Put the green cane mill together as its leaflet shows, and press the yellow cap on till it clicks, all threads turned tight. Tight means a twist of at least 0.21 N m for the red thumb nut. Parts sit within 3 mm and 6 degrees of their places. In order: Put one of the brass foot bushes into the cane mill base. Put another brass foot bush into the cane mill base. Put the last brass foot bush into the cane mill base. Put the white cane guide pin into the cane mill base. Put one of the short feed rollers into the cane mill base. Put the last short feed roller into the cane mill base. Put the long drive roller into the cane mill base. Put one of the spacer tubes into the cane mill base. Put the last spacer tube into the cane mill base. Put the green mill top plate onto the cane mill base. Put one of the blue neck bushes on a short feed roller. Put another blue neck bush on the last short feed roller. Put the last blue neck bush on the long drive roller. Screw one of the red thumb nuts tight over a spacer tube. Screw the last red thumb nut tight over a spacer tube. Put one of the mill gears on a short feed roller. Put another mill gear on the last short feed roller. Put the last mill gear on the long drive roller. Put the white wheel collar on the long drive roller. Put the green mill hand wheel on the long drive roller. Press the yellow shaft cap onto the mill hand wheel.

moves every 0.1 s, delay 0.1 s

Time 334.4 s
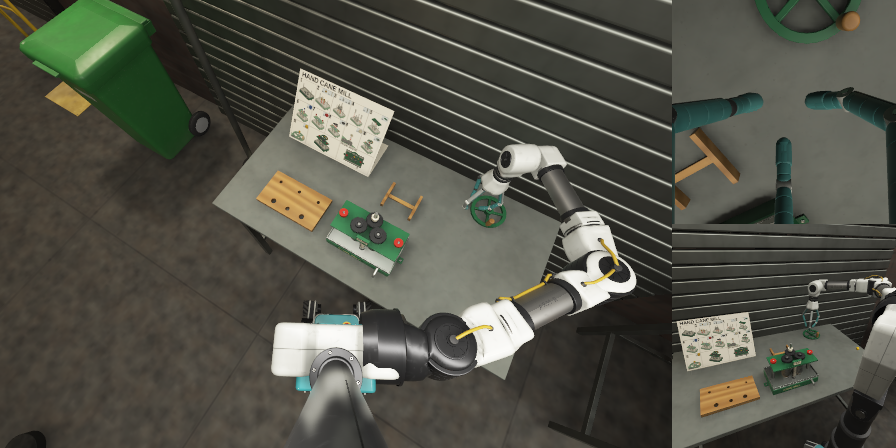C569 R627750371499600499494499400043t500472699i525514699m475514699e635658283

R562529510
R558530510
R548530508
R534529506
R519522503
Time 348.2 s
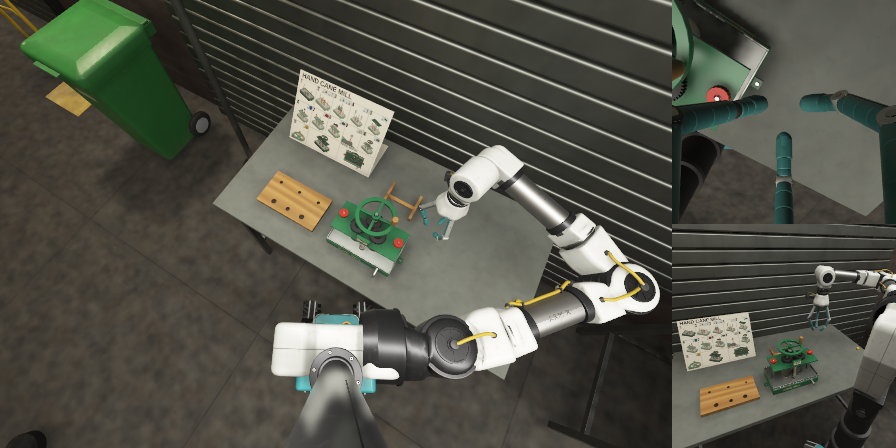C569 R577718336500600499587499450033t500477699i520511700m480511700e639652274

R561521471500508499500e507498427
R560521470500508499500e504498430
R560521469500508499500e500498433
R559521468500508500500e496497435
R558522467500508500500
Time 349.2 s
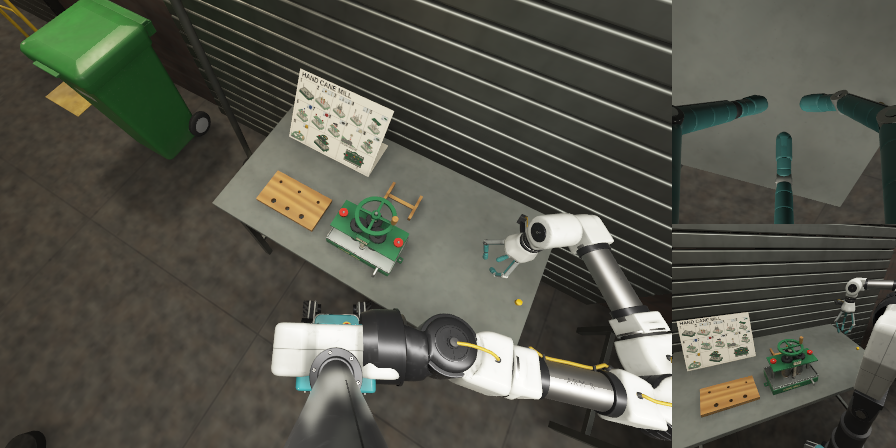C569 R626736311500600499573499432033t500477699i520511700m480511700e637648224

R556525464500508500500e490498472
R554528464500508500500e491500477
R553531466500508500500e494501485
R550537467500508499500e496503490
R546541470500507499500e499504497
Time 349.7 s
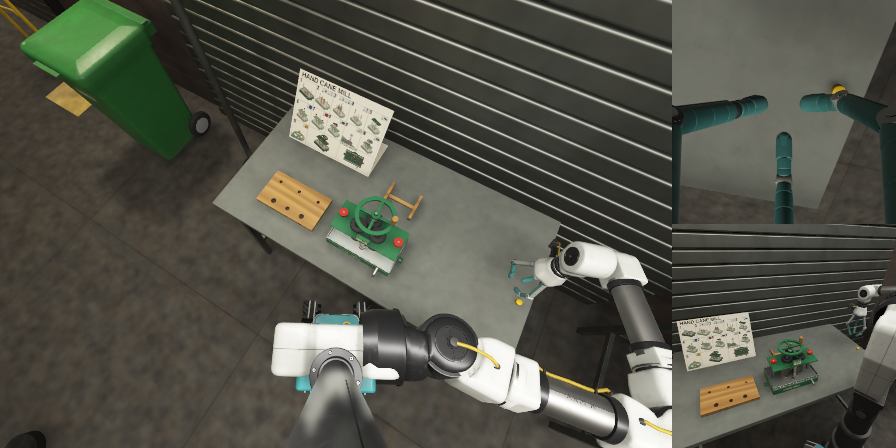C569 R649747296499600499565500424033t500477699i520511700m480511700e633647213

R538547475500507499500e503508506
R530550480500507499500e505509511
R519545487501506499500e506510514
R511537492501505499500e506509514
R504522497e504506510
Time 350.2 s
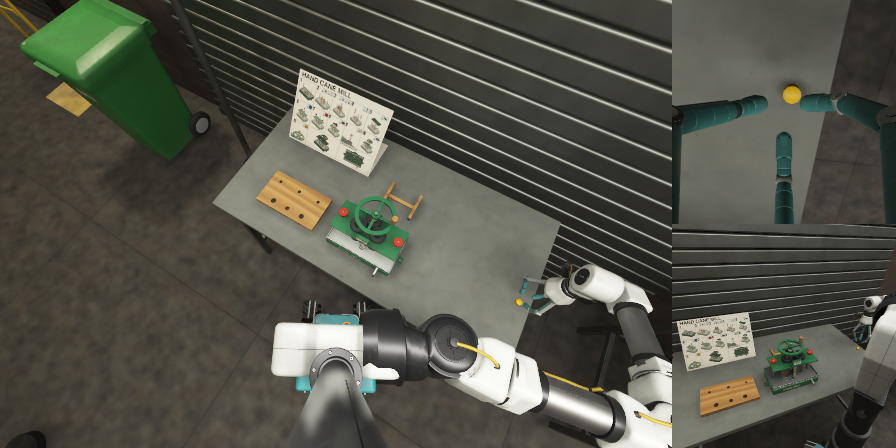C569 R664766286499600499557500418033t500477699i520511700m480511700e633649214

Re503505507
hold
hold
R498499500
hold
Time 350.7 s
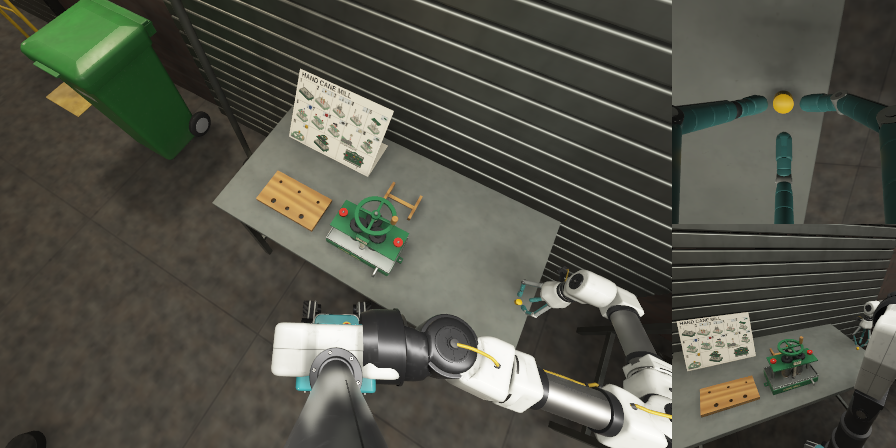C569 R666772285500600500555500416033t500477699i520511700m480511700e634651216

R498503500
R498509500
R497516501499500500500
R498520501
R498520500
R499516500
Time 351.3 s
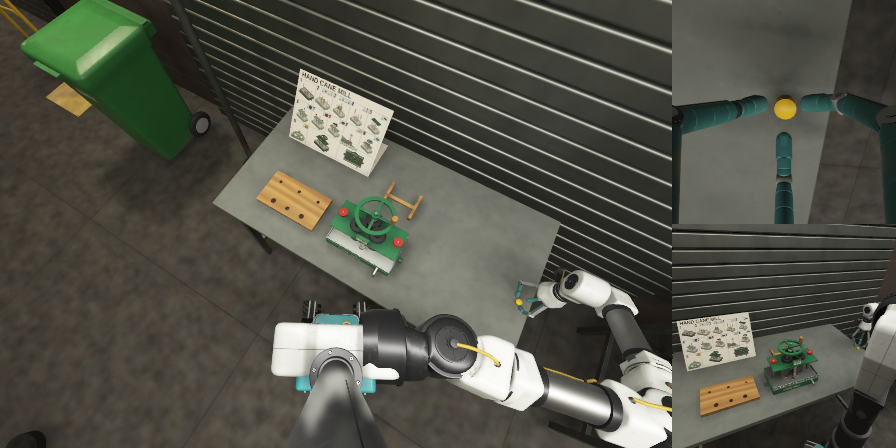C569 R665777286500600500555500416033t500477699i520511700m480511700e635652219

R498511499
hold
hold
hold
Rt500505500i495497500m505497500
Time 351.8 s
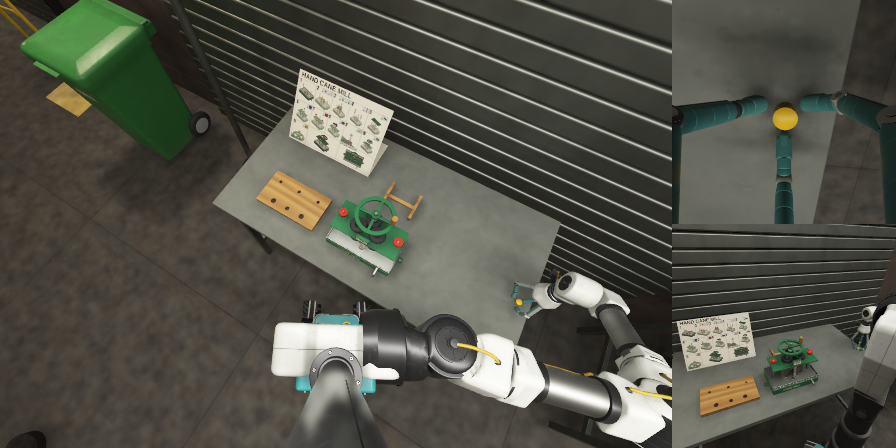C569 R665782285500600499555499416033t500477699i520511700m480511700e636652222

hold
Rt500505500i495497500m505497500
Rt500505500i495497500m505497500
Rt500505500i495497500m505497500
Rt500505500i495497500m505497500
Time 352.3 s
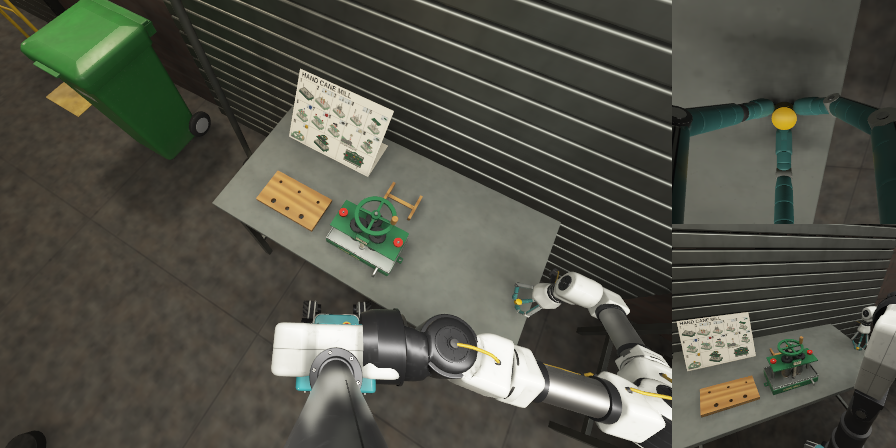C569 R665782285500600499555499416019t500484700i514508700m486508700e636652222

Rt500504498i493497497m506497497
Rt500511496i484491493m515491493
Rt500517493i476486489m524487489
Rt500518493i475486489m525486489
Ri475486488m524487489
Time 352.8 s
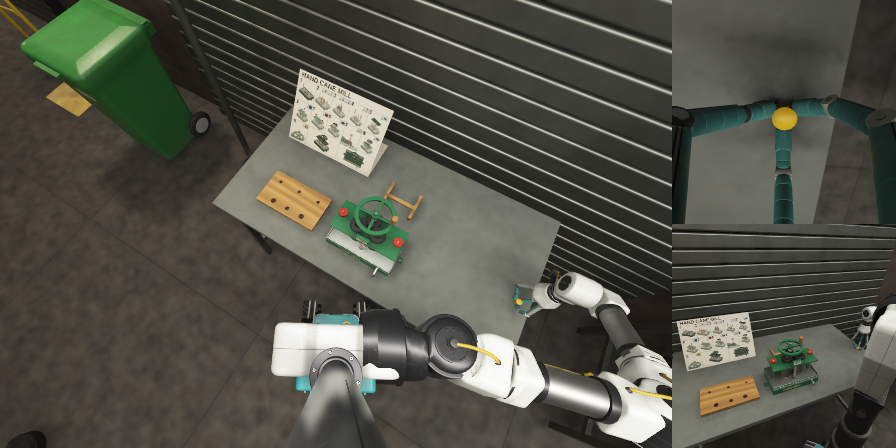C569 R665782285500600499555499416015t500486699i513507700m488506699e636652221

hold
Ri475485488m524488489
Ri476485489m525488489
hold
hold
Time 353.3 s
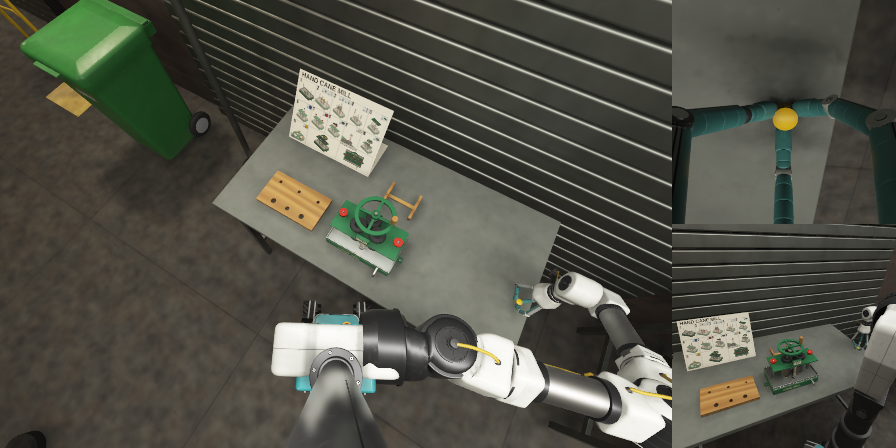C569 R665782285500600499555499416015t500487698i513507700m488506699e636652221

hold
hold
R498498501
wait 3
R498489500
R498478500e497500490
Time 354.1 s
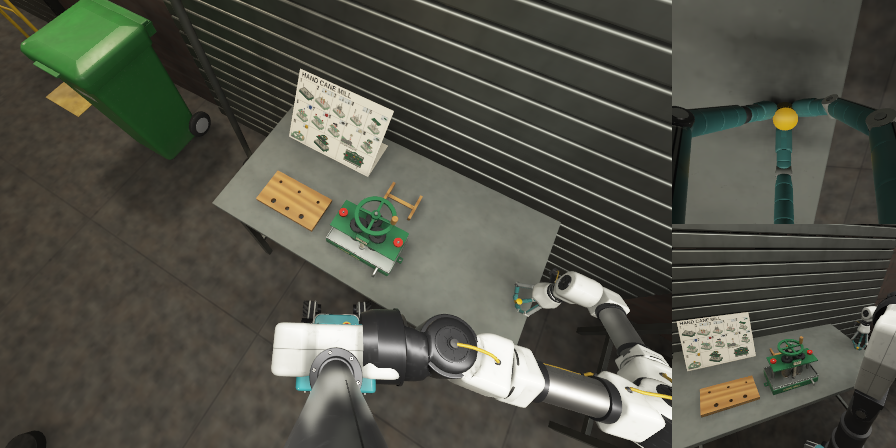C569 R665781286500600499555499416015t500487698i513507700m488507699e636652222

R496462501e494497481
R494449502i475485488m525489489
R490440505
R485436508
R478435513e494491487
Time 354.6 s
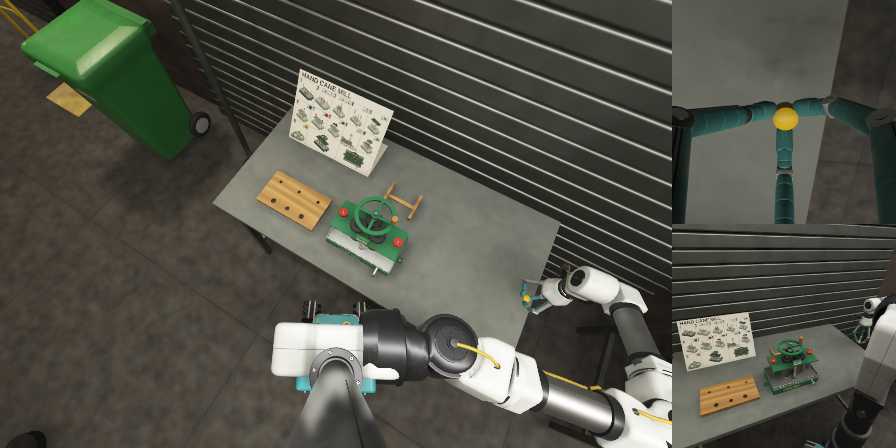C569 R663765287500600500555500416015t500487698i513507700m489507699e633650214

R472437516e496493492
R466441520e498495496
R462446524e501495502
R456452527t500515495e505498511
R452457530e507499515
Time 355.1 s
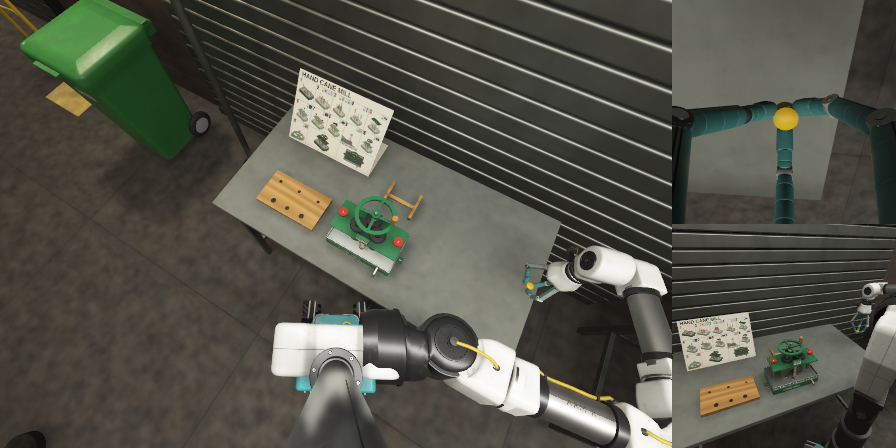C569 R651739295501600500555500416015t500487698i513507700m489507699e631645210

R449462532e509500521
R446468534e512503528
R444472534e512504533
R443475535e513505538
R441480534
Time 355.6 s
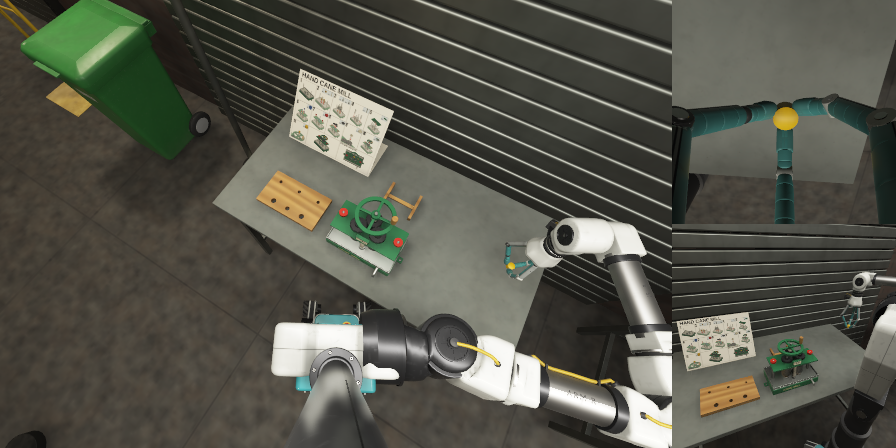C569 R631726308501600500555500416015t500487698i513507700m489507699e635646218

R440481534
R439484533i474486488
R437486532
R436488530
R436488529
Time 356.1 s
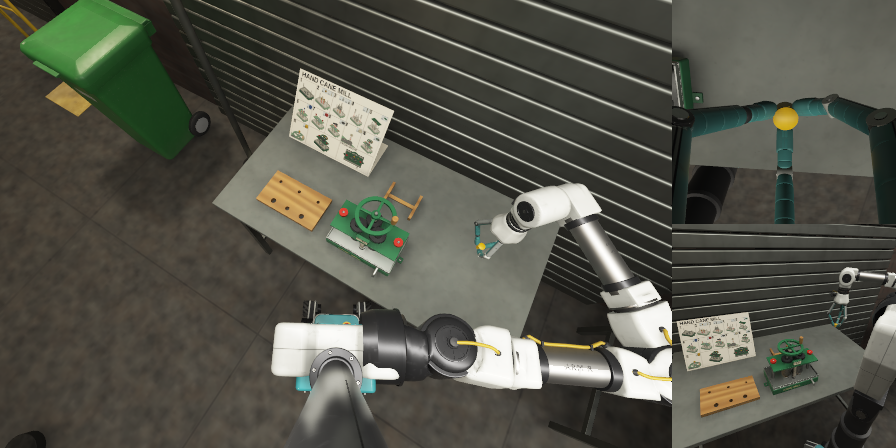C569 R607719322500600499555499416015t500487698i513507700m489507699e640648239

R435489528
R435489526
R434490525
R434490523e487502566
R433490522501500500500i473486487e483499565
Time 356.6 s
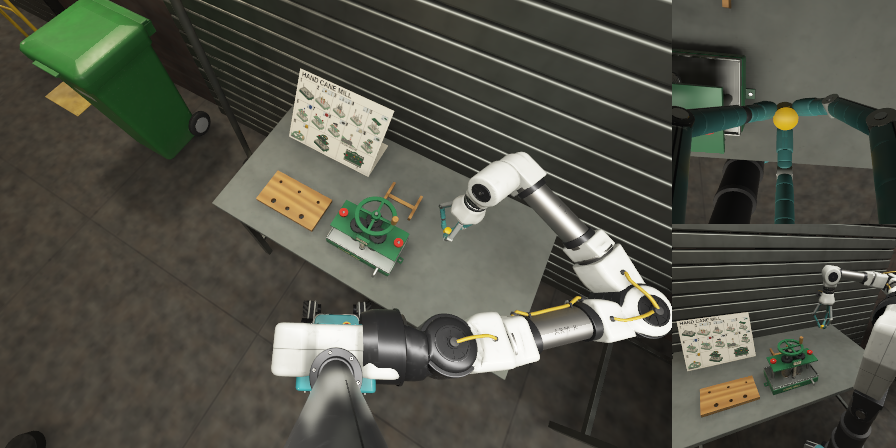C569 R581715334500600499555499416015t500487698i513507700m489507699e640652266

R433489521
R432489520
R432489519
R432491519
R433494518
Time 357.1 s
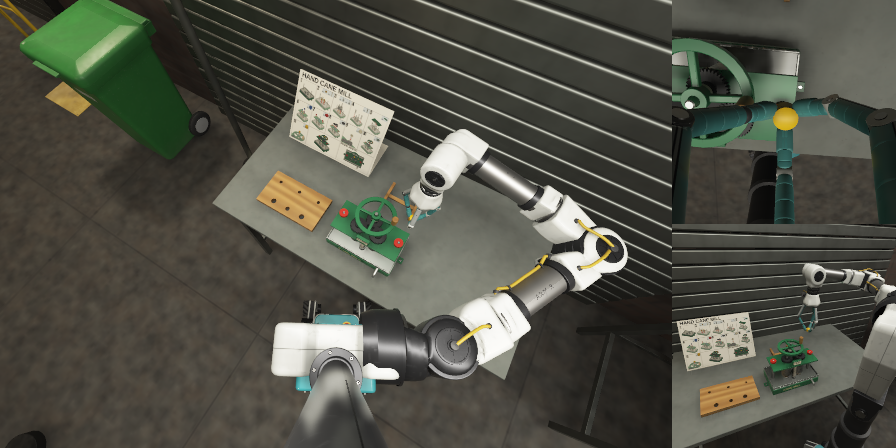C569 R554712343501600500555499416015t500487698i513507699m489507699e630652296

R437503516e462501550
R444512514
R459520510
R475523505
R488518502501500501500
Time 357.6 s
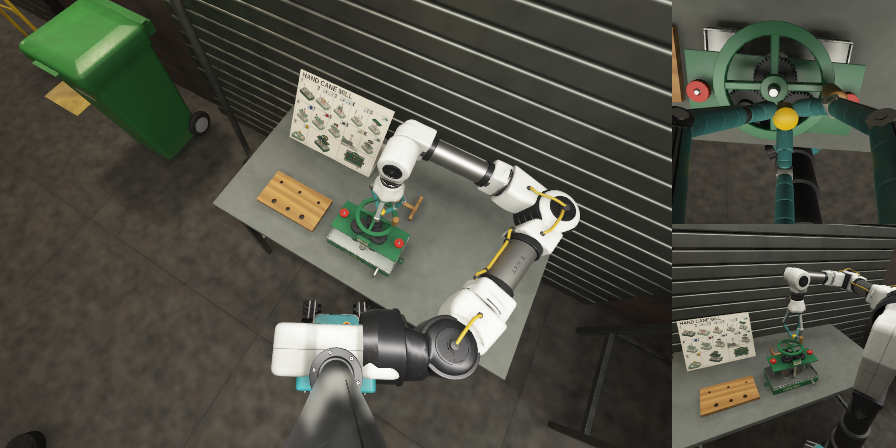C569 R533716350501600500555499416015t500487698i513507699m489507699e615653318

hold
hold
hold
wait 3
R499499498
Rt501514496i473486487
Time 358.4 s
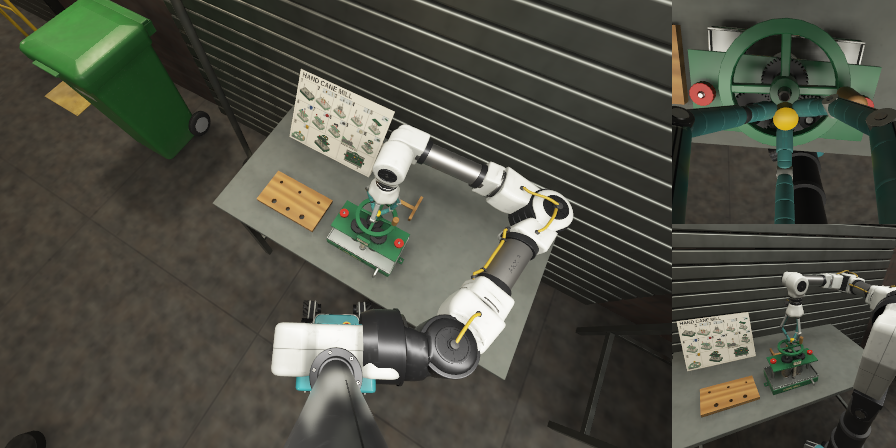C569 R531720350500600500555500416015t500487698i513507699m489507699e613656319

hold
R499499498
hold
hold
R500503502500500499500
R501507506499500499500
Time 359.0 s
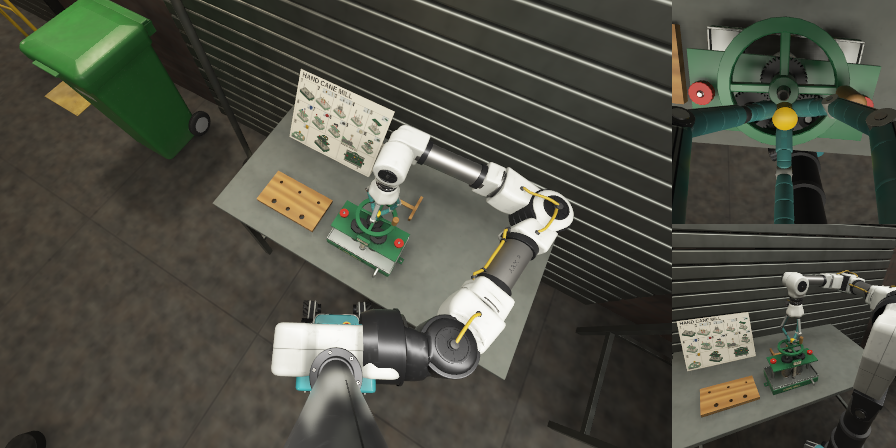C569 R531720350500600500555500416015t500486699i513507699m489507699e613656319

R501511507
R500513506
R500512503
R499510501
R499506500
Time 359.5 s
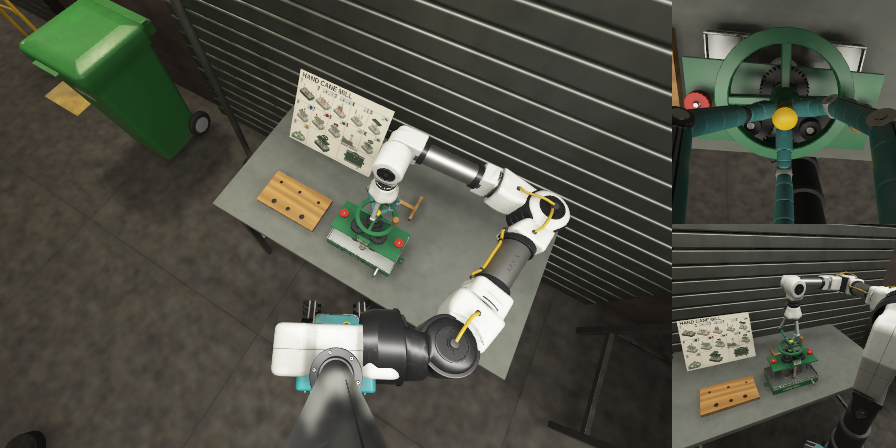C569 R532724352501600499555499416015t500486699i513507699m489507699e613658319

R499503499
hold
hold
hold
R499500499t501517494i470485485m528489488
R499501499t501518494i469484485
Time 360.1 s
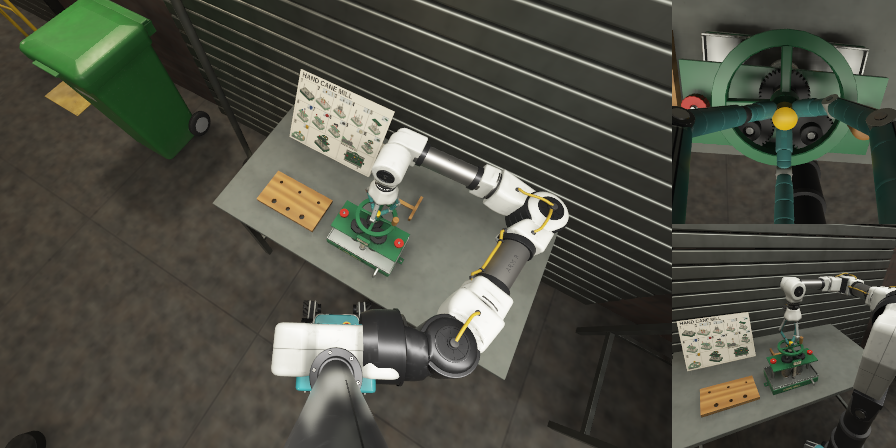C569 R532726352501600499555499416015t500486699i513507699m489507699e613658319

R499502499t501518494m528488487
R499503499t501517494i470484485
R499504499
R499505499
R499506499
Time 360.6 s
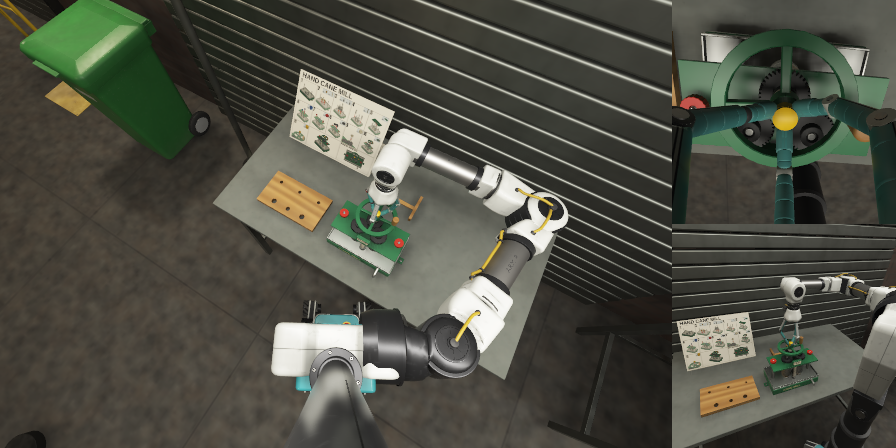C569 R532727353501600499555499416014t500487698i513507699m489507699e613659319

R499507499
R499507499
hold
R499499499
hold
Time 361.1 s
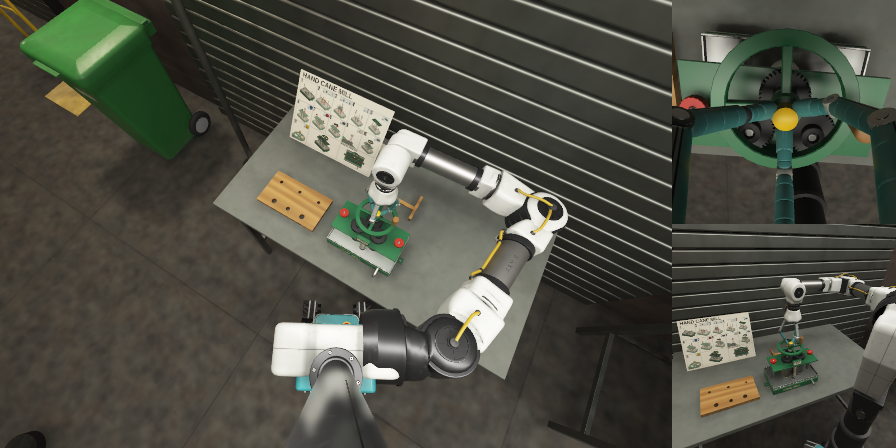C569 R532727353500600500555499416014t500487698i513507699m489507698e613659320

hold
R499500499
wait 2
Rt501513496i476488490m521491492
Rt500504499i492496498m507497498
Rt500499500i501500500m499500500
Rt500499500i501500500m499500500
Rt500498500i501501500m499501500
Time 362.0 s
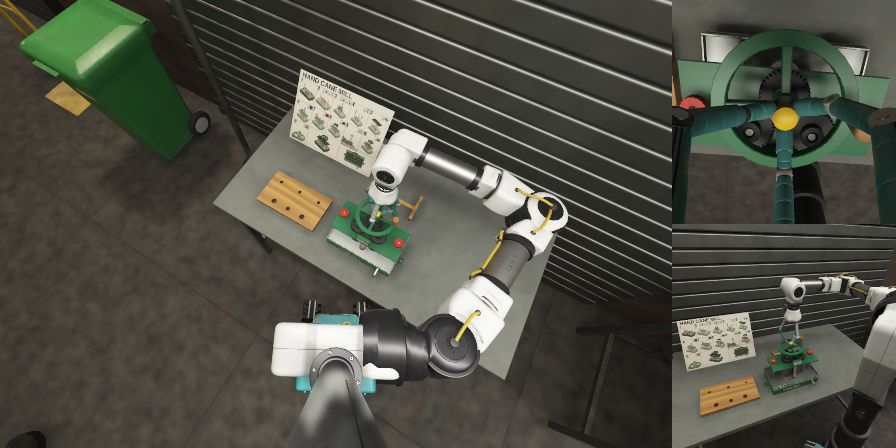C569 R532727353501600499555499416018t500485699i514508699m487508699e613659319

Rt500498500i501501500m499501500
Rt500494500i505503500m495504500
Rt500494500m494504500
Rm495503500
hold
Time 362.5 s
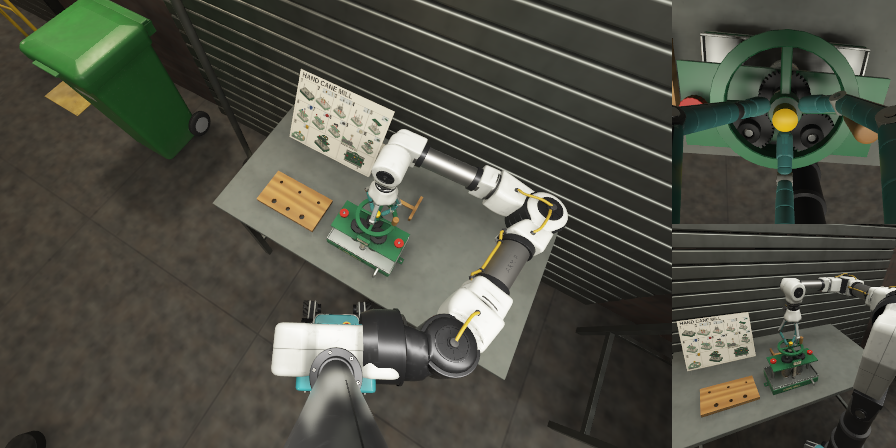C569 R532727352501600499555499416030t500479699i519511699m482511699e613659319

R499497499t500496501i503502500m497501500
R499490499t500491501i507504500m492504500
R499479500t500486500i512507500m488506500
R501465503t500485500i513508500m486508500
R502454507
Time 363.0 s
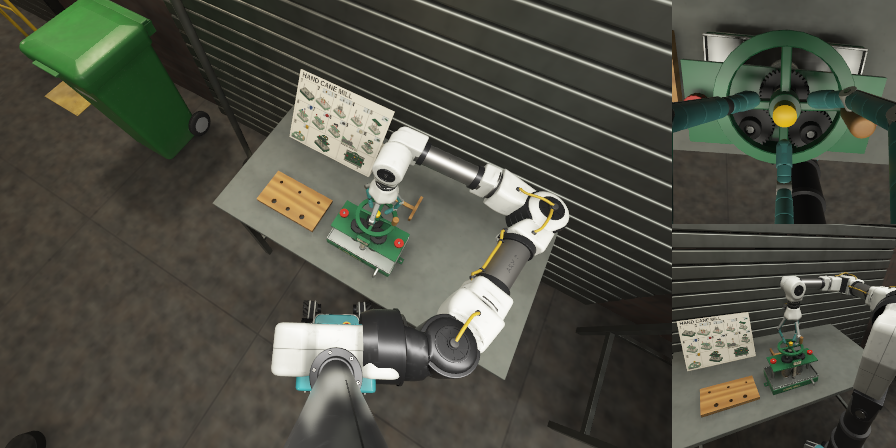C569 R532724353500600499555499416054t500466699i529516700m471517699e613658319

R504447512i505503500m495503500
R505447515
R505453514500500500500
R504463511
R502477506
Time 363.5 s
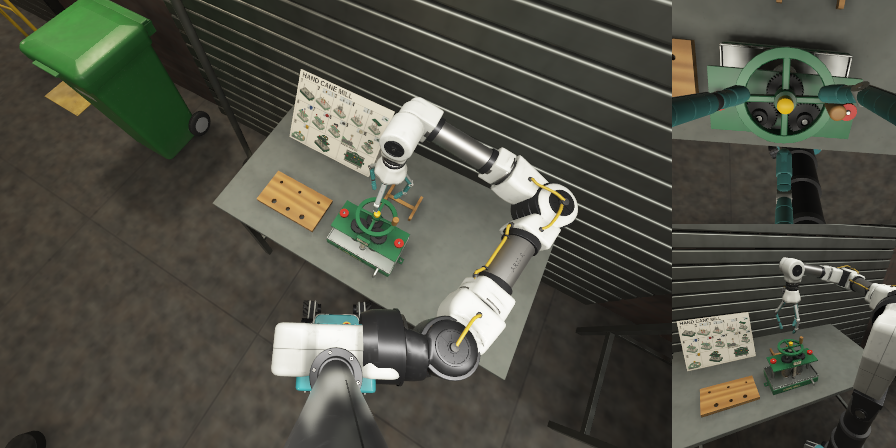C569 R534704358500600499555499416069t500459700i536521699m465521699e612650320

R501488502
hold
hold
hold
R498499499
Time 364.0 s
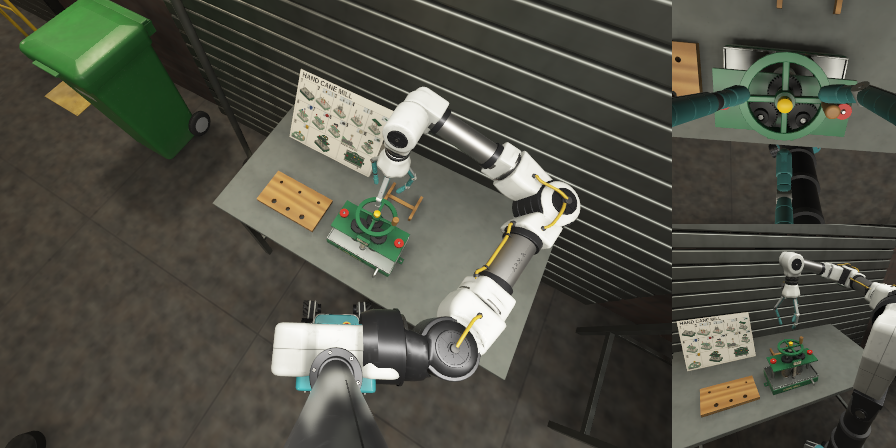C569 R535700359500600499555499416069t500459700i536521699m465521699e611648321

hold
hold
hold
hold
hold
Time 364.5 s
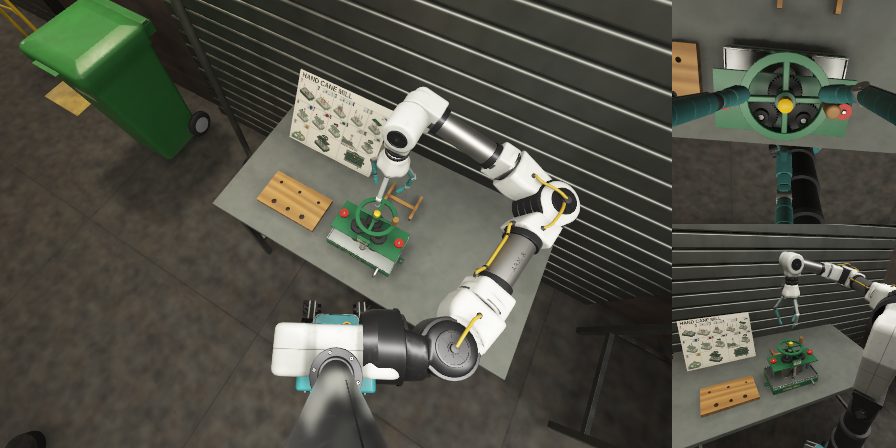C569 R535700359500600499555499416069t500459700i536521699m465521699e611648321

done
